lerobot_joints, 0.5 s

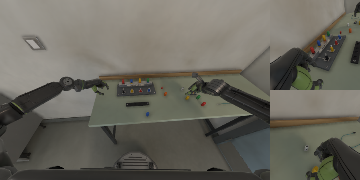R joints 56 72 -68 106 42 -56 92, 528 -381 89, 22 27 -94, 77 -63 0, 31, tips 15 15 125, 15 78 125, 6 44 74, -10 40 66, -21 39 59. L joints 57 62 -71 91 121 -36 -32, 519 218 94, 0 -45 -89, -77 57 -29, 22, tips 15 -21 124, 15 -73 125, 6 -44 74, -10 -40 66, -21 -39 60. Torso joints 473. Base. Camera 101 0 579, 66 1 -75, 1 -100 0
{"right_j1.pos": 55.9, "right_j2.pos": 72.4, "right_j3.pos": -68.5, "right_j4.pos": 105.6, "right_j5.pos": 41.8, "right_j6.pos": -56.2, "right_j7.pos": 91.7, "right_grip.pos": 32, "right_thumb_x.pos": 14.8, "right_thumb_y.pos": 15.1, "right_thumb_z.pos": 124.6, "right_index_x.pos": 15.1, "right_index_y.pos": 78.4, "right_index_z.pos": 125.2, "right_middle_x.pos": 6.0, "right_middle_y.pos": 43.6, "right_middle_z.pos": 73.8, "right_ring_x.pos": -9.7, "right_ring_y.pos": 40.1, "right_ring_z.pos": 65.8, "right_little_x.pos": -21.1, "right_little_y.pos": 39.3, "right_little_z.pos": 59.3, "left_j1.pos": 57.3, "left_j2.pos": 62.3, "left_j3.pos": -70.6, "left_j4.pos": 90.8, "left_j5.pos": 120.6, "left_j6.pos": -35.5, "left_j7.pos": -32.5, "left_grip.pos": 23, "left_thumb_x.pos": 14.9, "left_thumb_y.pos": -20.9, "left_thumb_z.pos": 124.0, "left_index_x.pos": 15.0, "left_index_y.pos": -72.8, "left_index_z.pos": 125.0, "left_middle_x.pos": 6.4, "left_middle_y.pos": -43.5, "left_middle_z.pos": 74.2, "left_ring_x.pos": -10.1, "left_ring_y.pos": -40.3, "left_ring_z.pos": 65.9, "left_little_x.pos": -21.1, "left_little_y.pos": -38.7, "left_little_z.pos": 59.9, "t1.pos": 472.6, "forward.pos": 0.0, "left.pos": 0.0, "turn_left.pos": 0.0}

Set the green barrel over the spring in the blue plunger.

{"right_j1.pos": 54.1, "right_j2.pos": 78.1, "right_j3.pos": -69.7, "right_j4.pos": 97.4, "right_j5.pos": 43.0, "right_j6.pos": -51.4, "right_j7.pos": 95.3, "right_grip.pos": 32, "right_thumb_x.pos": 14.8, "right_thumb_y.pos": 15.2, "right_thumb_z.pos": 124.6, "right_index_x.pos": 15.1, "right_index_y.pos": 79.0, "right_index_z.pos": 125.0, "right_middle_x.pos": 6.0, "right_middle_y.pos": 43.5, "right_middle_z.pos": 73.7, "right_ring_x.pos": -9.8, "right_ring_y.pos": 40.2, "right_ring_z.pos": 65.7, "right_little_x.pos": -21.1, "right_little_y.pos": 39.5, "right_little_z.pos": 59.7, "left_j1.pos": 57.2, "left_j2.pos": 62.2, "left_j3.pos": -70.6, "left_j4.pos": 90.7, "left_j5.pos": 120.7, "left_j6.pos": -35.5, "left_j7.pos": -32.7, "left_grip.pos": 23, "left_thumb_x.pos": 14.7, "left_thumb_y.pos": -21.0, "left_thumb_z.pos": 124.0, "left_index_x.pos": 14.9, "left_index_y.pos": -72.6, "left_index_z.pos": 124.9, "left_middle_x.pos": 6.4, "left_middle_y.pos": -43.6, "left_middle_z.pos": 74.4, "left_ring_x.pos": -10.1, "left_ring_y.pos": -40.6, "left_ring_z.pos": 65.1, "left_little_x.pos": -20.8, "left_little_y.pos": -38.5, "left_little_z.pos": 59.9, "t1.pos": 473.8, "forward.pos": 0.0, "left.pos": 0.0, "turn_left.pos": 0.0}
